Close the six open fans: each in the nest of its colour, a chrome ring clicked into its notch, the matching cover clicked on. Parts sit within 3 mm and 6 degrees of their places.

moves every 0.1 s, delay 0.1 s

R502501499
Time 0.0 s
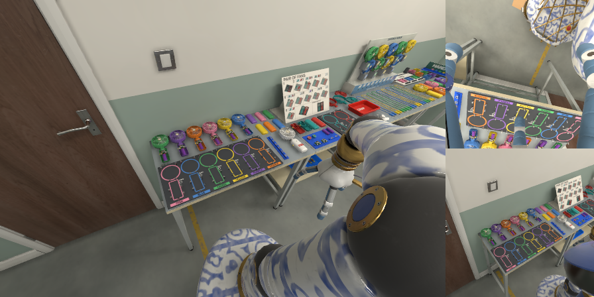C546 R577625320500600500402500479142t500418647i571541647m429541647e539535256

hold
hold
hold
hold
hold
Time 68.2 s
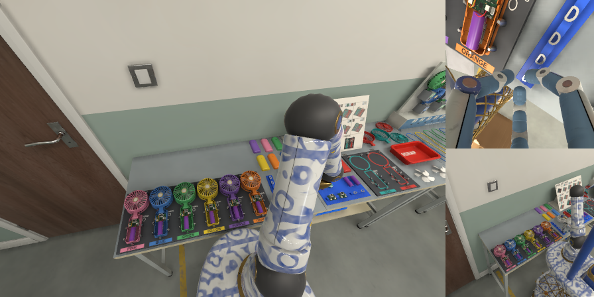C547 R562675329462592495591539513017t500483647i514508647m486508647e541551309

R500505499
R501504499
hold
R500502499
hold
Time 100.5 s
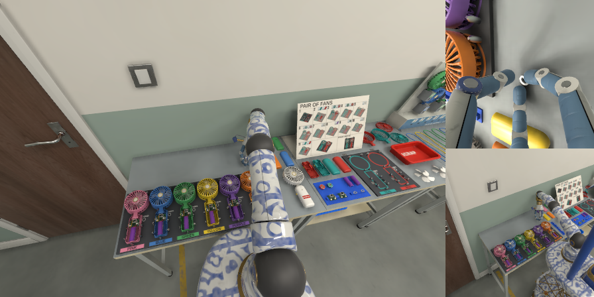C547 R528681391480582446529558576016t500484647i513508646m486508646e530605344

Ri501501501
hold
R500500494
R500498494
R500495494500501500500
R500493494501504500500
R500493494501508499500
R501494495501513498500
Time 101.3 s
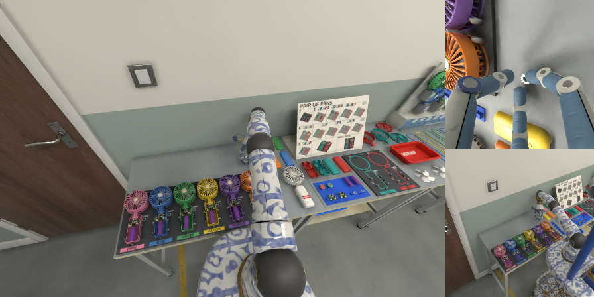C547 R528680391479582446530558576017t500483647i515509647m486509646e531603343

R502496495502517498500
R502497495502518498500
R502497496502518497500e501499500
R502498496502519497500e500498501
R502498496502519498500e501497499
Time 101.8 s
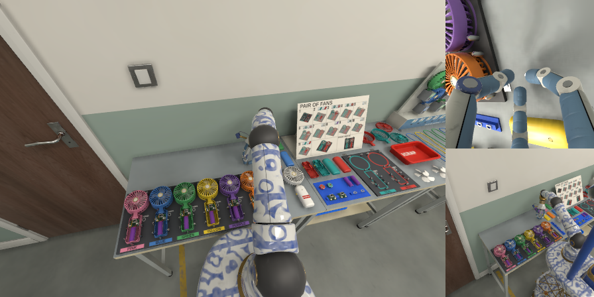C547 R529677391467584456554554564017t500483647i515509647m486509646e531593341

R502498496502518498500
R502498496501518498500
R502498495501519497500
R503499495502519497500
R502499496502518498500
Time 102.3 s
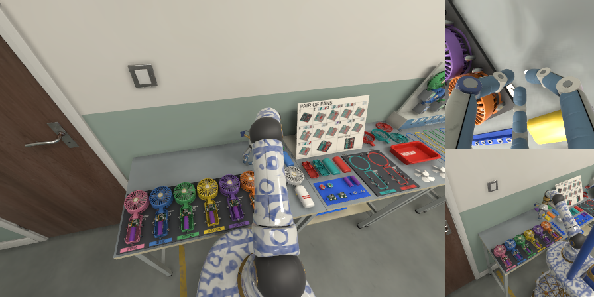C547 R529676390459586471576550541017t500483647i515509647m486509646e530583336

R502499496501518498500
R503500495501519497500
R503500495502518497500
R502500496502518498500
R501500496502518498500
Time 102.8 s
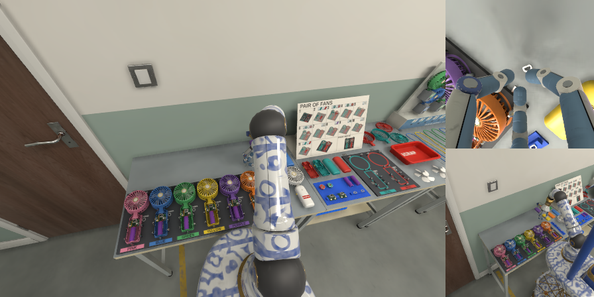C547 R531676389456589489588545513017t500483647i515509647m486509646e529573331

R502500495501518497500
R502500495501518497500
R502500496502519498500
R502499495502519498500
R502500495501518497500
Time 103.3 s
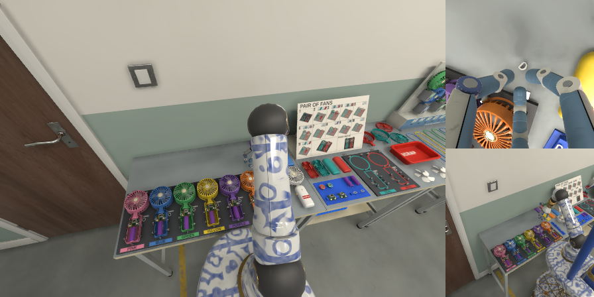C547 R531676388458591504590542486017t500483647i515509647m486509646e526566326

R502500496501516497500
R501500497501510499500
R501500497500504500500
hold
hold
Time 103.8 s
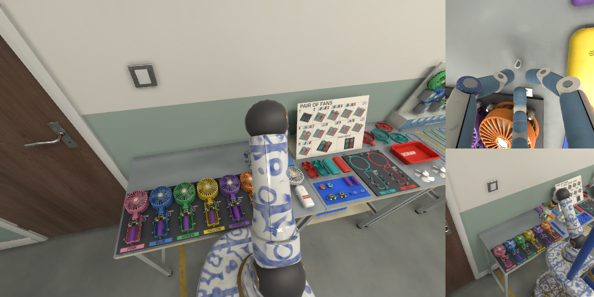C547 R532676387464592516584539462017t500483647i515509647m486509646e524561322

hold
R498501500500499500500
R496502501
R496503502501499500500
R496503502501498500500
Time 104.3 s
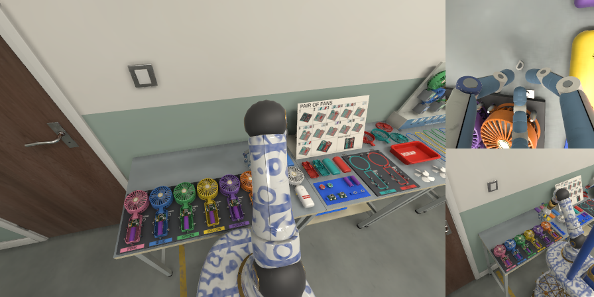C547 R531676388464592515584539463017t500483647i515509647m486509646e524562322

R496502502500498500500
R496502502e492515512
R496502501500499500500
R496502502500498500500
R497502502
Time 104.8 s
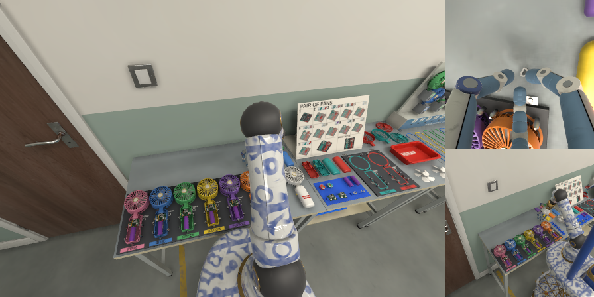C547 R529677389464592515585539465017t500483647i515509647m486509646e522564323

R497503501500499500500
R496504501501499500500
R497504501501499500500
R499505500500499500500
R500505499
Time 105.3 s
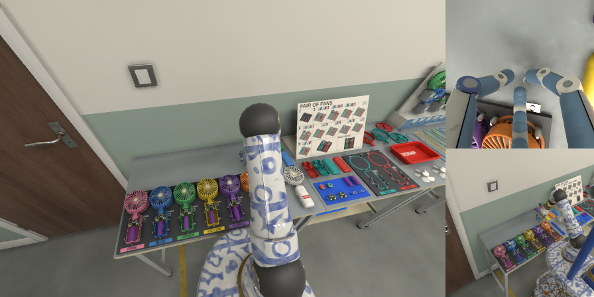C547 R527679391464592514586539468017t500483647i515509647m486509646e521565325

R500503499
R500502499
R500502499
hold
R500501498
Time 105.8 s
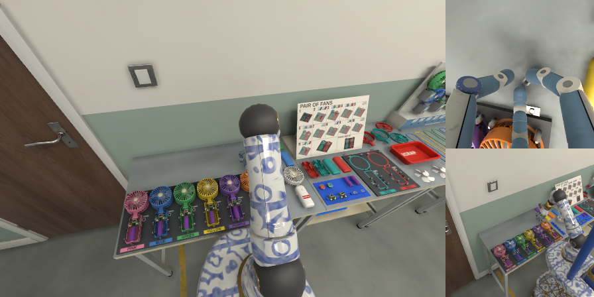C547 R527680391464592514586539468017t500483647i515509647m486509646e521566325

R500502498
hold
R501501499
R501501499
hold
R500502498
R500502498
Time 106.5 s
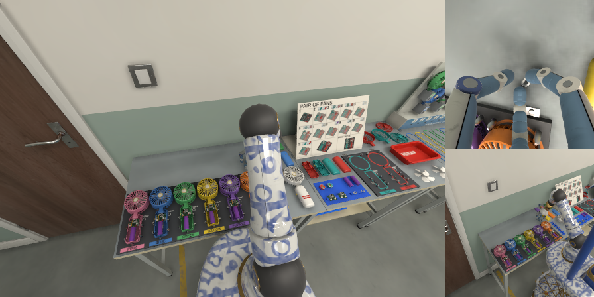C547 R527681391464592514586539468017t500483647i515509647m486509646e521567326

hold
hold
Ri499500500
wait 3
Rm500500501
Rt500506500i495498500m503498501
R500500499500499500500
Rt500506500i495497500m504497500
Rt500503499i497498499m503498499
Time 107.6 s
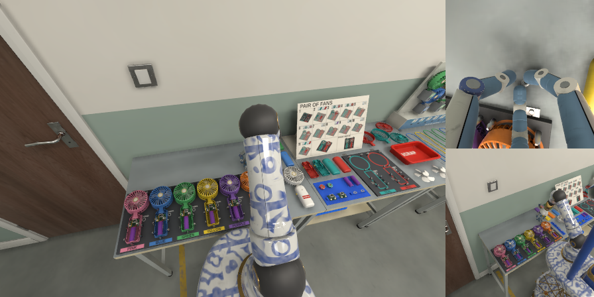C547 R527681391463592513587539468011t500487647i511507647m488507647e521567326

Rt500503498i495497497m505497497
Rt500501499i498499499m504499499
Ri497500499
Rt500499501m505499500
Ri496500499m505499499
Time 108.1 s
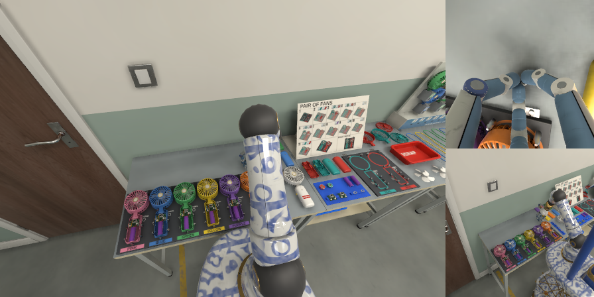C547 R527681391463592513587539469006t500491646i511505647m489505647e521567326

Ri495500499m506499499
hold
Ri494500498m506500498
R501498499i493500498m506500497
R501492499m507500497
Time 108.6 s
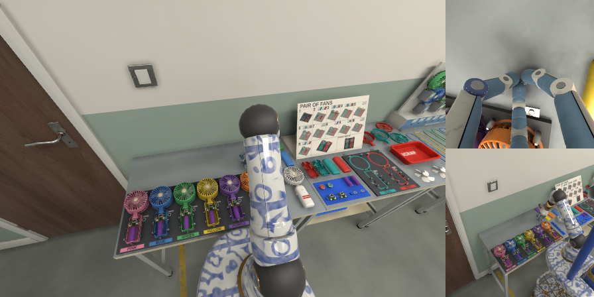C547 R527681391463592513587539469006t500490647i511505648m490505648e521567326

R501482496500498500500i492499497m507500496
R502471492500495500500
R506470481500492500500i491498496m507500496
R512479464500487500500i491497495m508500496
R516490452500484500500i490497495
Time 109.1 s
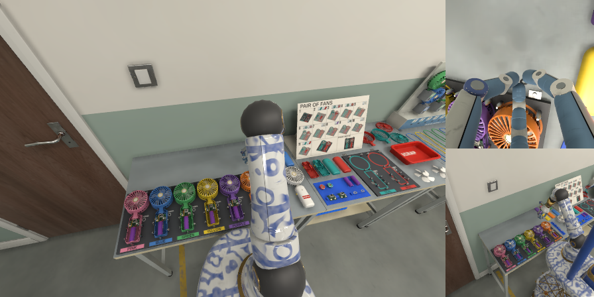C547 R528670387463592511589539475006t500490647i511506649m490505647e522560320

R517497446499482500500i489497494m509500497
R517500445499481500500i489497494
R518501446499482501500i488497494
R518502447499483501500i489497494m511499496
R516504450499485500500i489497494m512499495
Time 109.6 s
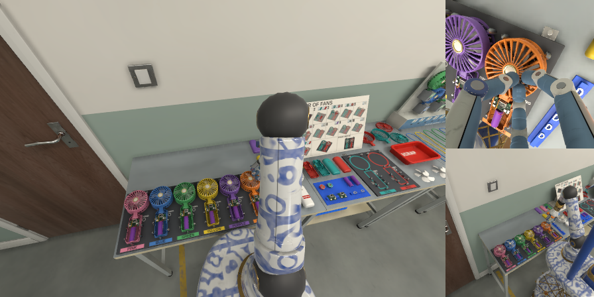C547 R537668360461592500592539504006t500490647i510505647m489505648e528551310

R512508460499489500500i489497494
R508513477499494500500i488498495m513497494e499510515
R504513491i489501495m513495493e496513519
R501507497499499499500e497510514
Ri489502496m514494492
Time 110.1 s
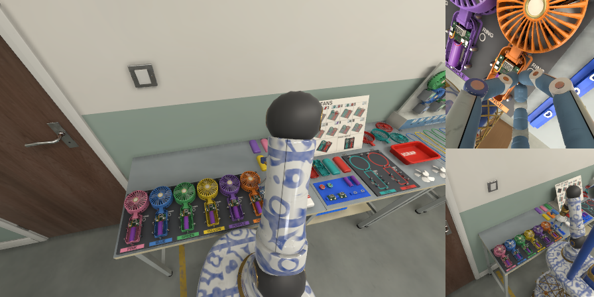C547 R542672343461592493590539519006t500490647i509502646m489508649e531549308

Ri488502496
Ri488503496m515493491
Rm515492491
Ri488504495m515492490
Ri487504496m516491490
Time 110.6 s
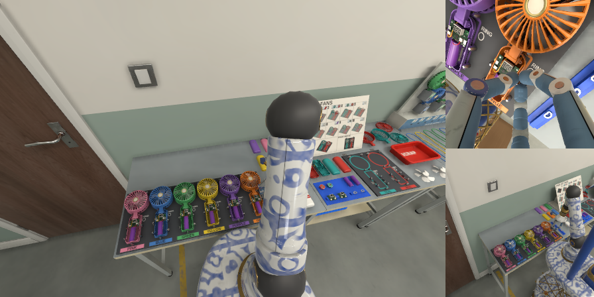C547 R542672343462592492590539519006t500490647i509502646m489508648e531549308

Ri487505495m516491489
hold
Ri486505495m517491489
hold
Ri486498493
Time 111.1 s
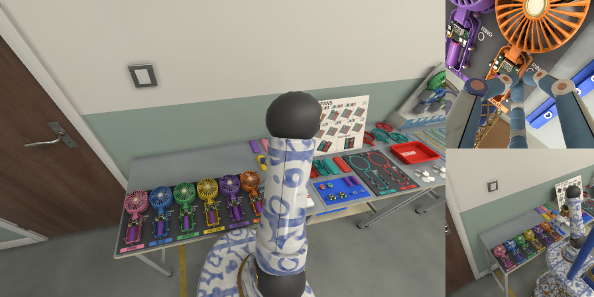C547 R542672343462592492590539519005t500490647i509510648m491500645e531549308

Ri492495496m510500496
Ri502497500m499503501
Ri505496501m496504503
Ri505497501m495505503
Rt500500499i504498501m495505503
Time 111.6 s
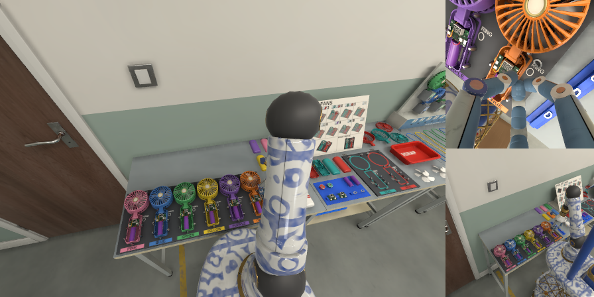C547 R542672343462592492590539519003t500489647i504511646m495501643e531549308

R504502500500504503500t500494499i507500500m492506502
R508504502500509506500t500494500i508499500
R511506503500513509500
R511506503499516510500
R511506503499516510500
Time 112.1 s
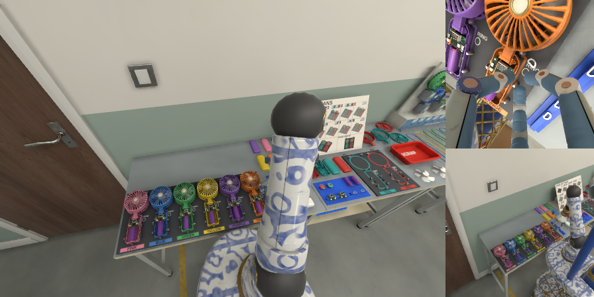C547 R545673345454589497588546509015t500484647i513508646m487508646e536552311

R511506504500514509500
R508505502501509506500
hold
R500500499500501500500
R500500499
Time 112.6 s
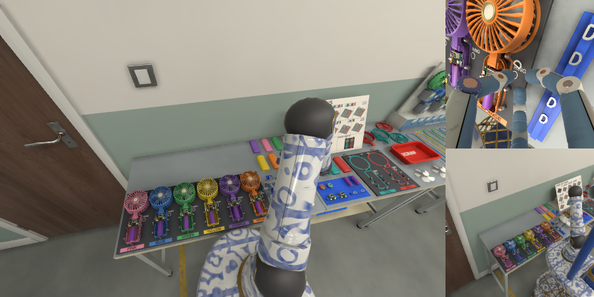C547 R549675347443582507581557491017t500484647i514508647m486508647e544556315

hold
hold
R494502501
R488504503
R486506504
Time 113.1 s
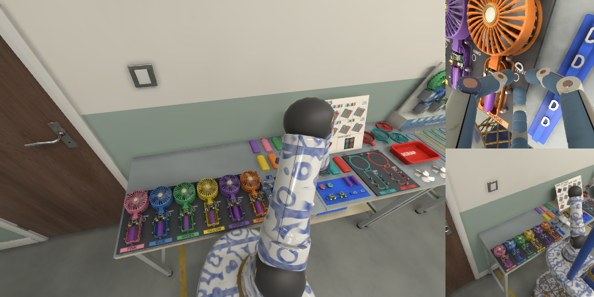C547 R547676348443582507582557490017t500484647i514508647m486508647e543556315

R488508503500499501500
R493508502
R497507500
hold
hold
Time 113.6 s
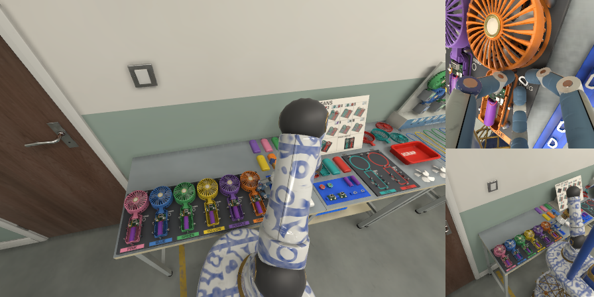C547 R542679349442582506581558491017t500484647i514508646m486508646e542558317

hold
R501501499t500506500i496498500m504498500
R501502499
Ri496498500m504498500
Rt500506500i496498500m504498500
Rt500505500i496498500m504498500
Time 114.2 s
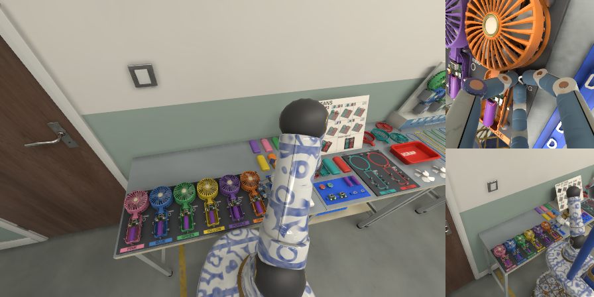C547 R542679349442582506581558491007t500489647i511506646m490506646e542558318

Rt500506500i496498500m504498500
Ri495498500m504498500
Ri497499500m505497500
Rt500504497i495498497m505497497
Rt500507497i494497497m506497497
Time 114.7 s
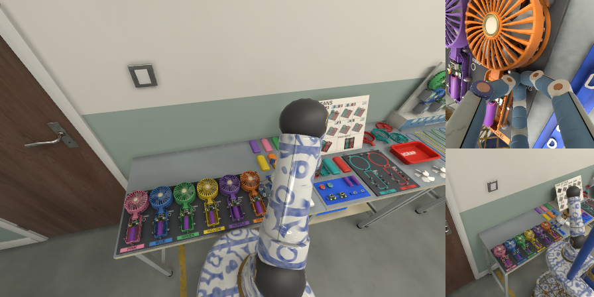C547 R543679349442582506581558491000t500493648i508504648m492504648e542558318

R500502499m506497496
Ri494497497
Rt500506497
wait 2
R500499499t500505497
R501496498m505498497
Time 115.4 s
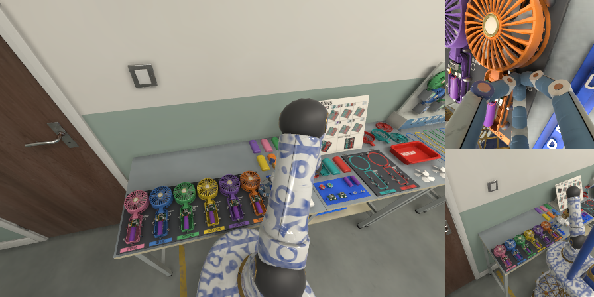C547 R542679349442582506581558491000t500494648i508504647m493504647e542558318

R504493497t500504497i495497497m505497497
R507492497
R509494498
R509496498
R506498498
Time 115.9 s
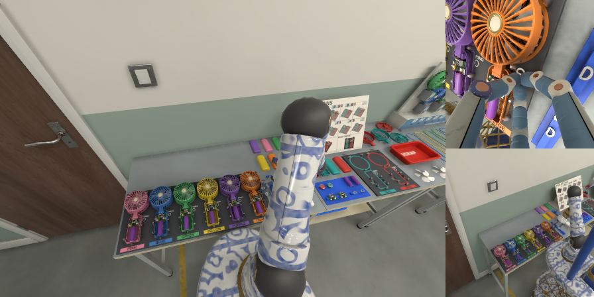C547 R545676349443582506581558491000t500494647i507505647m493505647e543557316

Rt500504498
hold
Rm504498497
R500501498500499500500i496498497
R499501498500494500500t500500498i499499498m501500498
R498501499500487500500t500493500i504503500m496503500
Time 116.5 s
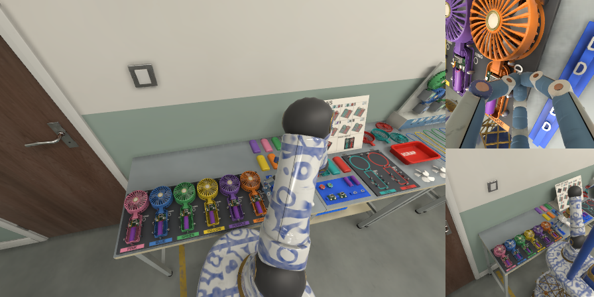C547 R546675348443582506581558491000t500494647i507505647m493505647e543557316

R497501499500484500500t500488500i507504500m492504500
R497500499500483500500i507504501
R497500498500483501500t500494500
R497501498500483501500
R496501499500484500500
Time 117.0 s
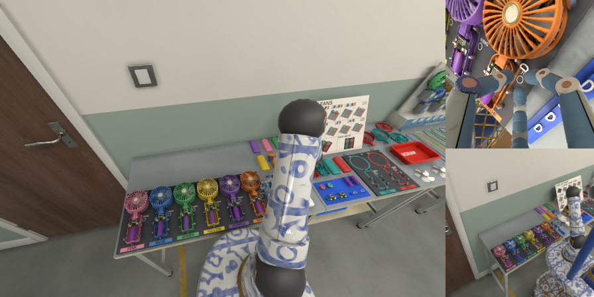C547 R545675348443581489580558515017t500483647i514508647m486509646e542559319

R496501499500486500500
R495505498500491500500t500501500m501499500
R496508497
R497508498
R499506499
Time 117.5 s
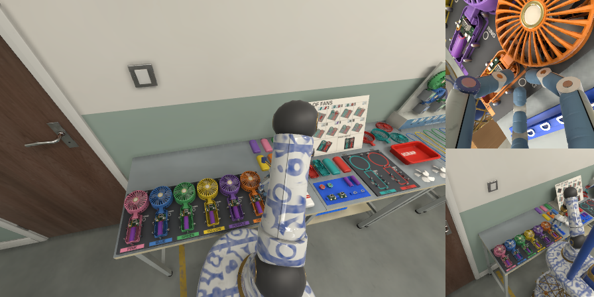C547 R542677347446581478575558531018t500483646i514509647m486508646e540562321

R500504499
Ri500501500
hold
hold
R502501498i501502501
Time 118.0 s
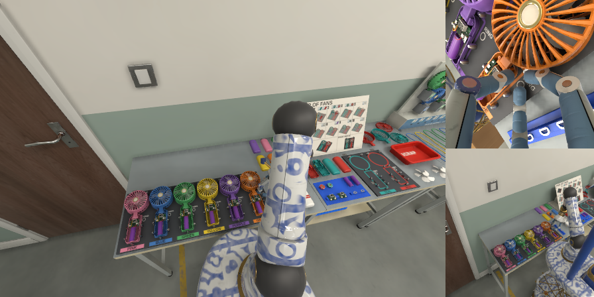C547 R542678347446581478575559531016t500484646i514507646m486508646e540562322

R503501498
R504501497i501503501
R505501497
R505501497i502503501e498510510
R505501497i502504502
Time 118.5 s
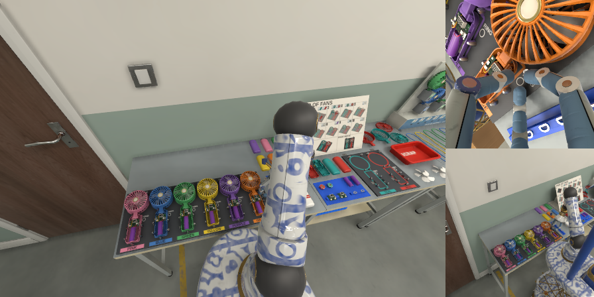C547 R543678347446581478575558530016t500484646i513507646m486508646e541562322

R504501497
R505501497i502504502
hold
hold
Ri502505502
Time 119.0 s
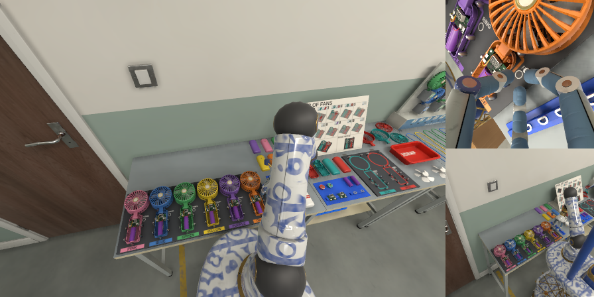C547 R546679346446581478575559530016t500484646i514507646m486508646e541563323

hold
R500501499500501500500
R500501498500505500500i502506502
R501501497500511500500i503506502
R501501496500515500500
R501502495500517500500
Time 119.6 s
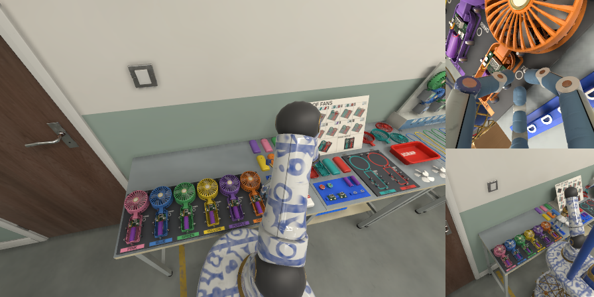C547 R546678346443581484578559522016t500484646i514508646m486508646e542562322

R501502495500519500500
R501502495500519500500
R501502495500518500500
R501501495500518500500i502507502
R501501496500516500500
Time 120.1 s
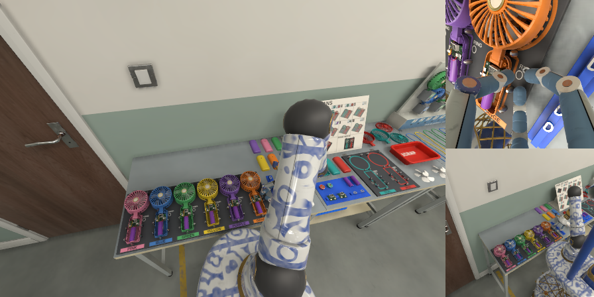C547 R546679344441581504581559495017t500484646i515507646m486508646e544559317

R501502497500514500500
R500502497500513500500
R500502496500510500500
R500502497500506500500i503507502
hold
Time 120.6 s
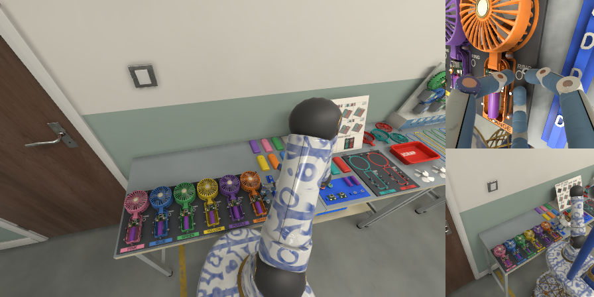C547 R546678344443581516578559478017t500484646i514508646m486508646e546556314

hold
R501501497500497500500
R502501495500494500500
R503502494500492500500
R503501492500492500500i502504502
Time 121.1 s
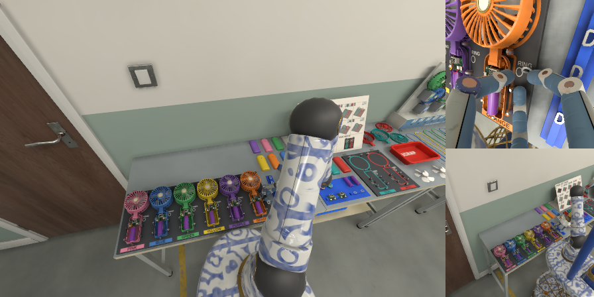C547 R546678342443581514579559481018t500484646i515512647m486508646e546556314

R503501490499494500500i502502502
R502501489i500500501
R502501489i498498500
R502501488i497497499
R502502488i496497498
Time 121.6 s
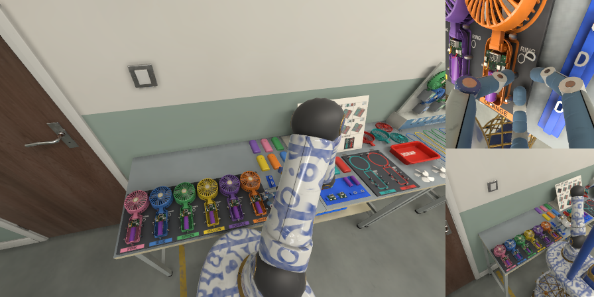C547 R548678338442581510580559486021t500483646i518513649m486508646e547556314

R501502489i495496497
R501501489
R501501490i495497498
Ri498498499
Ri500499500
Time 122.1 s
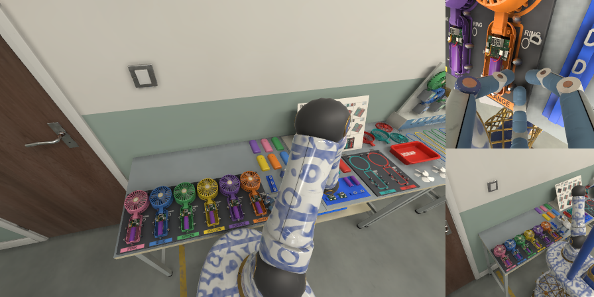C547 R549679333442581510580559486017t500483646i514509647m486508646e548555312

hold
hold
R500497503500499500500
R499493509500497500500
R497495517501495500500
R495499522501493500500
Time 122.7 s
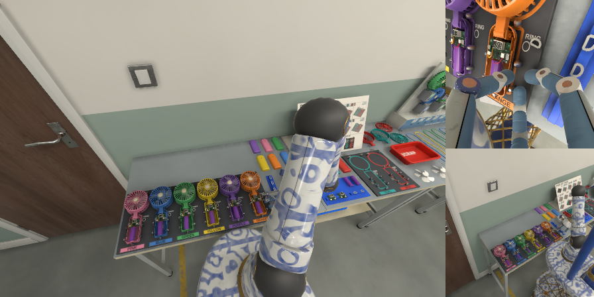C547 R548677335442581509580559488016t500483646i514508646m486508646e547555312

R496503521500493500500
R497505517500495500500
R499506509
R500505502e495511512
R500503499e495509510
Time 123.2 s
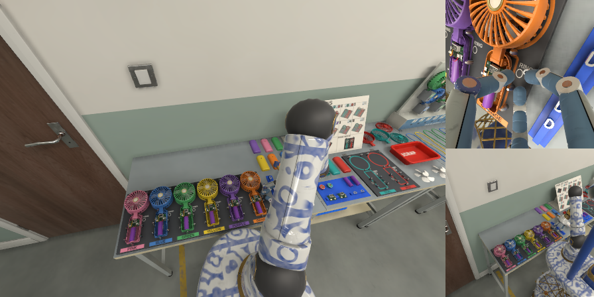C547 R546678344441581503581559495016t500483646i514508646m486508646e545558316

Re497507508
R501502498
R501501496i501502501
R501501494500499500500
R502501493i501503501
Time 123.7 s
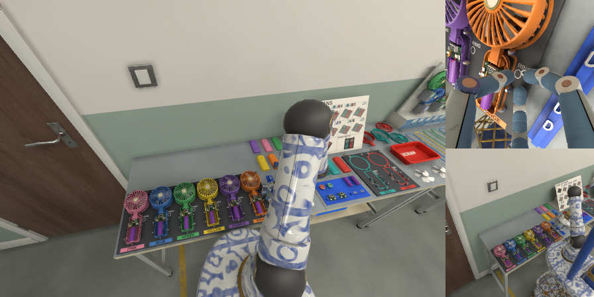C547 R546679344441581503581559495016t500483646i514507646m486508646e545559317

R502501493
R502501493i502503501
R502501492
R502501492i502504501
R502502492
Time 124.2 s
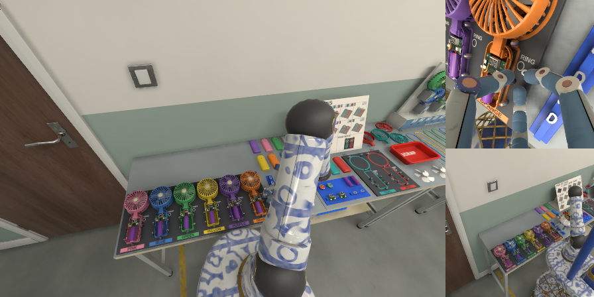C547 R547679341441581503581559496016t500484646i514507646m486508646e545558316

R502502492
R502501492
R502501494
Ri502504502
R501502498i502504502
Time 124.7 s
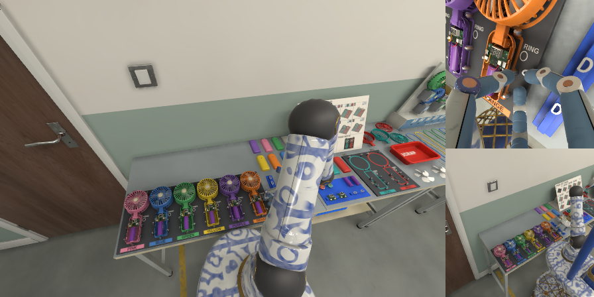C547 R548678338441581503581559496016t500484646i514508646m486508646e546557316

hold
Ri501505502
R500501499
R499497501500499497500i501506502
R498494503500499493500
R496497505500498491500i501503501
R496503506499497491500i500498499
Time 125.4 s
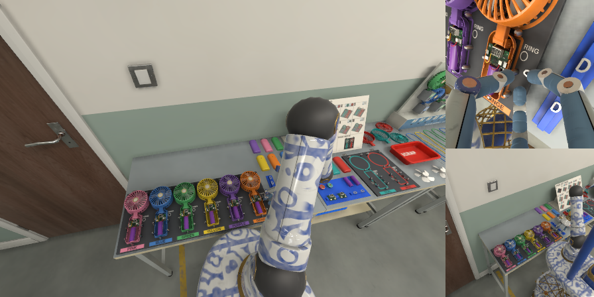C547 R548677338445584502584555497018t500484646i515512648m486508646e544555313

R498506504499498494500i499496499
R500506501
R501504499
hold
hold
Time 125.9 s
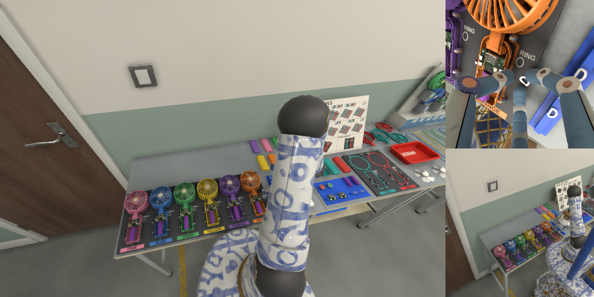C547 R547679340453588500588547499017t500484646i514508647m486508646e539554314

R500501499500503500500t500502500i497498500m502499500
R501502499500505500500t500505500i495497500m504498500
hold
Rt500505500i496498500m504498500
Rt500502499i497499498m502499499
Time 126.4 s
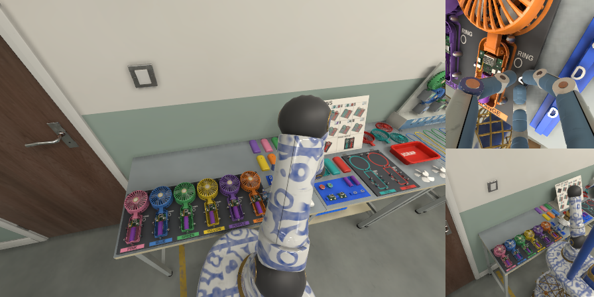C547 R547679340453588502588547495009t500487646i511506647m489507646e540554313

R500501499t500502499i496498498m503498499
hold
Rt500501500
hold
hold
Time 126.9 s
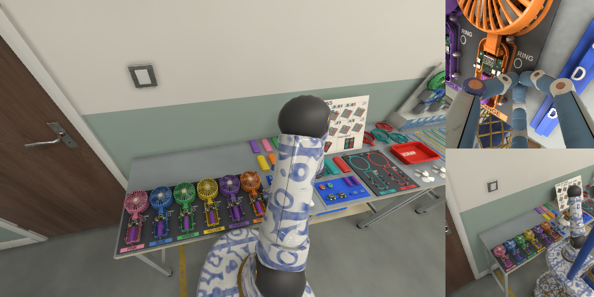C547 R547680340453588502588547495004t500490646i508504646m490505646e540554313

hold
R500500498
R500499498501501500500
R500499499501506500500
R501500498500512500500
R501501498500516500500
